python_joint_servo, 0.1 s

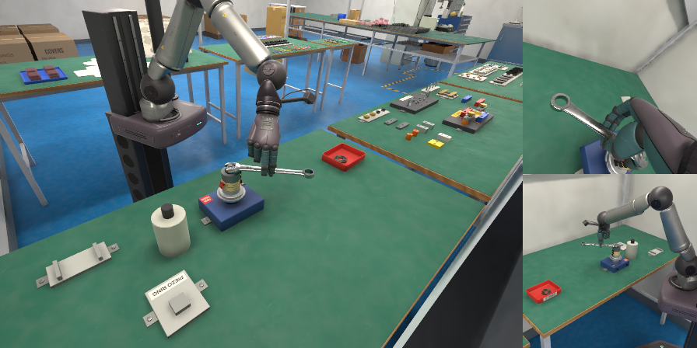R joints -19 31 -33 94 -27 42 77, 575 -152 151, -1 -5 -100, 39 -92 4, 14, tips 15 31 124, 24 60 125, 6 60 125, -10 43 56, -22 42 51. Torso joints 612. Base. Camera 810 -679 542, -35 74 -58, 89 46 4
arm.servo_j([-0.334, 0.547, -0.583, 1.642, -0.463, 0.732, 1.339])
arm.gripper.move(0.014)
arm.move_thumb(0.015, 0.031, 0.124)
arm.move_index(0.024, 0.060, 0.125)
arm.move_middle(0.006, 0.060, 0.125)
arm.move_ring(-0.010, 0.043, 0.056)
arm.move_little(-0.022, 0.042, 0.051)
torso.move(0.612)
base.move(0.000, 0.000, 0.000)

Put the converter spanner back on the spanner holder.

arm.servo_j([-0.330, 0.557, -0.584, 1.627, -0.455, 0.745, 1.345])
arm.gripper.move(0.000)
arm.move_thumb(0.020, 0.059, 0.113)
arm.move_index(0.022, 0.047, 0.120)
arm.move_middle(0.005, 0.047, 0.119)
arm.move_ring(-0.011, 0.042, 0.056)
